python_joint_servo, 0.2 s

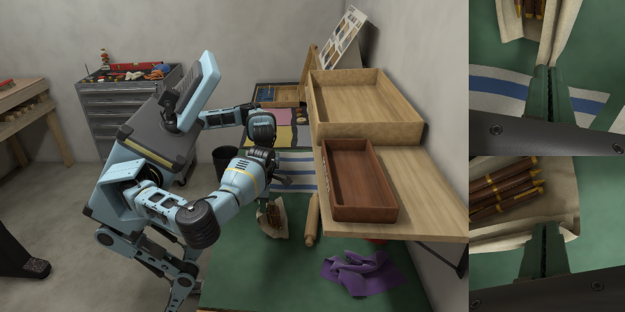R joints 138 41 -90 109 102 -94 68, 492 -178 102, -1 0 -100, -1 -100 0, 2. L joints 130 11 -81 92 94 -100 -10, 491 -9 97, 1 1 -100, -100 3 -1, 2. Torso joints 268. Base. Camera 566 -1022 833, -16 84 -52, 99 13 -8
right.servo_j([2.403, 0.724, -1.574, 1.896, 1.775, -1.649, 1.191])
right.gripper.move(0.002)
left.servo_j([2.261, 0.188, -1.414, 1.610, 1.640, -1.746, -0.172])
left.gripper.move(0.002)
torso.move(0.268)
base.move(0.000, 0.000, 0.000)

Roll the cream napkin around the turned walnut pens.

right.servo_j([2.400, 0.737, -1.573, 1.938, 1.773, -1.647, 1.218])
right.gripper.move(0.000)
left.servo_j([2.256, 0.197, -1.413, 1.652, 1.642, -1.747, -0.139])
left.gripper.move(0.001)
